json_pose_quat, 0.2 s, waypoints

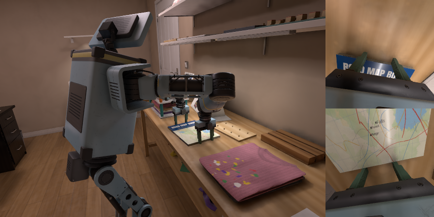R 425 -302 17, -2 -6 -100, 95 -31 0, 70. L 518 -12 16, 1 4 -100, 95 -31 0, 70. Base. Camera -353 -893 535, 60 74 -31, 76 -64 -7
{"right": {"position": [0.425, -0.302, 0.017], "rotation": [0.018, 0.808, 0.589, -0.025], "gripper": 0.070}, "left": {"position": [0.518, -0.012, 0.016], "rotation": [0.012, -0.808, -0.589, -0.017], "gripper": 0.070}, "base": [0.000, 0.000, 0.000]}

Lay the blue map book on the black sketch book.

{"right": {"position": [0.428, -0.290, 0.030], "rotation": [0.007, 0.805, 0.593, -0.010]}, "left": {"position": [0.514, -0.024, 0.029], "rotation": [0.004, -0.812, -0.583, -0.005]}}
